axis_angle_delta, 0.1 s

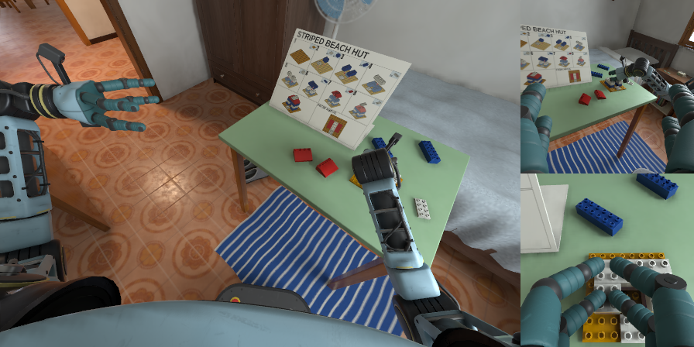R 534 -301 792, 61 -47 -64, -61 -79 0, 4, tips 19 -10 131, 19 10 131, -19 9 130, -19 -10 130. L 430 282 1030, 29 -95 -13, -93 -31 21, 112, tips 19 66 131, 19 -66 131, -19 -66 131, -19 66 131. Base. Camera 121 12 1261, 58 7 -81, 12 -99 0

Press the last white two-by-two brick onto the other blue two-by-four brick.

right position: 0.1 -0.1 -0.7; rotation: 0.00 1.00 -0.02 0.3; gripper: 0.4; thumb: 0.0 0.0 0.0; index: 0.0 0.1 0.0; middle: 0.0 0.2 0.2; ring: 0.0 -0.1 0.1
left position: 0.1 -0.1 0.0; rotation: 0.70 0.71 0.01 0.2
base: 0.0 0.0 0.0
